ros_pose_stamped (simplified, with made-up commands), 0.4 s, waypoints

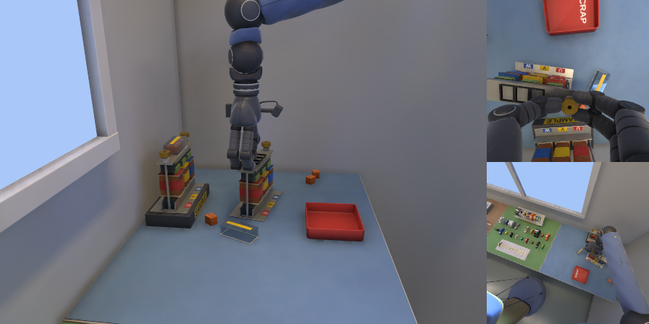R 747 -558 993, 0 0 -100, 6 100 0, 12, tips 0 -19 158, 15 16 159, -15 16 160. Base. Camera 562 317 1322, 20 -92 -34, -98 -21 -1
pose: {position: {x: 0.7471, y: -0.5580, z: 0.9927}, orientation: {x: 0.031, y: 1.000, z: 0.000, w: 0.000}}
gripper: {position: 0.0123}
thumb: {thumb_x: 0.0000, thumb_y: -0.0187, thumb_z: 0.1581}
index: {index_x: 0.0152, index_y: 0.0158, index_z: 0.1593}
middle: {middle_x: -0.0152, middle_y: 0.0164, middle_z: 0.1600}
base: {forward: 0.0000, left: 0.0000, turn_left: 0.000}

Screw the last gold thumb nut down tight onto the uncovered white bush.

pose: {position: {x: 0.7457, y: -0.5574, z: 0.9937}, orientation: {x: 0.412, y: 0.911, z: 0.000, w: -0.001}}
gripper: {position: 0.0000}
thumb: {thumb_x: 0.0000, thumb_y: 0.0001, thumb_z: 0.1465}
index: {index_x: 0.0152, index_y: 0.0011, index_z: 0.1516}
middle: {middle_x: -0.0152, middle_y: -0.0004, middle_z: 0.1511}
base: {forward: -0.0001, left: 0.0000, turn_left: 0.000}
